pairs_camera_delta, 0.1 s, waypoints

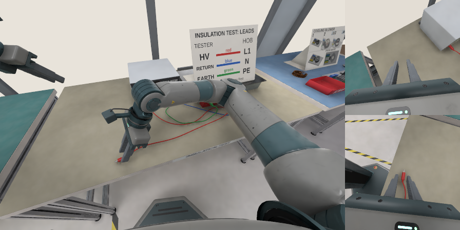R -180 146 429, -45 76 48, -45 -65 61, 30. L -490 -151 484, 5 16 99, 100 7 -6, 30. Base. Camera 453, 0 -68 -73

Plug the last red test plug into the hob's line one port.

R: position x=-10 y=+19 z=+13 rotation rx=-0.1 ry=-0.3 rz=-0.3 | L: position x=+0 y=-1 z=+0 rotation rx=+0.2 ry=+0.0 rz=-0.7 | base forward=+0 left=+0 turn_left=+0.0
